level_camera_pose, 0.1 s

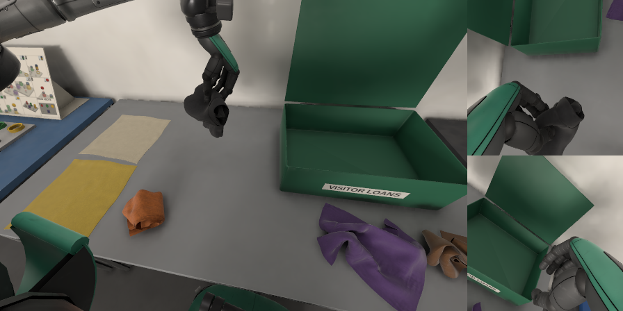R 409 109 182, 2 100 9, 17 -9 98, 32, tips 15 23 124, 21 70 126, 4 70 125, -12 71 122, -27 73 109. L -61 227 399, -43 88 -19, -76 -47 -45, 9, tips 14 -34 124, 21 -59 125, 4 -58 125, -13 -53 122, -27 -54 109. Base. Head 19 40. Camera 479, -3 74 67, 100 5 0
R602527295502600509517491598032t500500500i500500500m500500500r500500500l500500500 L485557350457588481424453455009t500500500i500500500m500500500r500500500l500500500 B500500500 E500500

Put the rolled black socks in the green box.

R602527295502600509517491598031 L497554350461589478428456447000t503480493i499510496m500505497r500501500
